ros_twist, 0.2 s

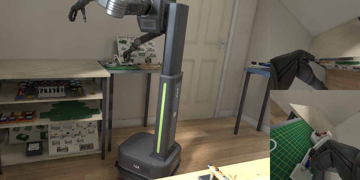R 459 -305 854, 8 -6 -100, 68 74 1, 2, tips 13 29 104, 13 49 106, 5 37 54, -9 35 48, -18 35 44. L 380 402 1195, 0 0 -100, -100 0 0, 81, tips 13 10 103, 18 -89 104, 3 -90 105, -11 -90 102, -24 -88 86. Base. Camera -635 1472 1205, 46 -84 -29, -86 -50 6

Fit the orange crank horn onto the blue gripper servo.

right_twist: {linear: {x: 0.001, y: 0.002, z: 0.000}, angular: {x: -0.02, y: 0.02, z: -0.51}}
right_gripper: {position: 0.000}
right_thumb: {thumb_x: 0.000, thumb_y: 0.000, thumb_z: 0.000}
right_index: {index_x: 0.000, index_y: 0.000, index_z: 0.000}
right_middle: {middle_x: 0.000, middle_y: 0.000, middle_z: 0.000}
right_ring: {ring_x: 0.000, ring_y: 0.000, ring_z: 0.000}
right_little: {little_x: 0.000, little_y: 0.000, little_z: 0.000}
left_twist: {linear: {x: 0.000, y: 0.000, z: 0.000}, angular: {x: 0.00, y: 0.00, z: 0.00}}
left_gripper: {position: 0.081}
left_thumb: {thumb_x: 0.000, thumb_y: 0.000, thumb_z: 0.000}
left_index: {index_x: 0.000, index_y: 0.000, index_z: 0.000}
left_middle: {middle_x: 0.000, middle_y: 0.000, middle_z: 0.000}
left_ring: {ring_x: 0.000, ring_y: 0.000, ring_z: 0.000}
left_little: {little_x: 0.000, little_y: 0.000, little_z: 0.000}
cmd_vel: {linear: {x: 0.000, y: 0.000}, angular: {z: 0.00}}
